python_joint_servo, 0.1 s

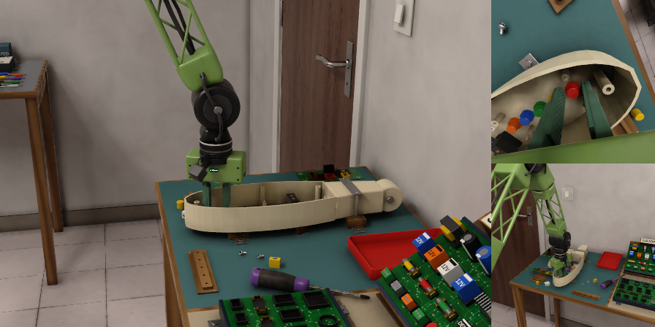R joints 3 40 117 0 23 -73, 760 -38 826, 0 0 -100, -94 33 0, 26. Torso joints 593. Base. Camera 583 -1248 1414, 18 92 -36, 98 -19 0
arm.servo_j([0.054, 0.696, 2.043, -0.006, 0.400, -1.280])
arm.gripper.move(0.026)
torso.move(0.593)
base.move(0.000, 0.000, 0.000)

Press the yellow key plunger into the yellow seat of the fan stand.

arm.servo_j([0.053, 0.682, 2.040, -0.005, 0.419, -1.280])
